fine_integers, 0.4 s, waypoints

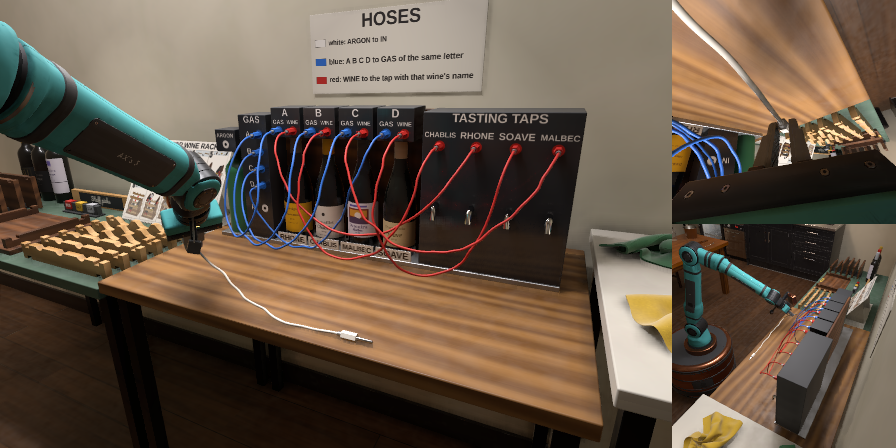R 752 257 96, 43 50 -75, -81 58 -7, 15. Camera 99 -403 427, 86 41 -32, 42 -91 -3
75186,25712,9638,-11460,21713,3412,1454

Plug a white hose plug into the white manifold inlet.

78263,30604,11022,-6989,23108,-1988,48
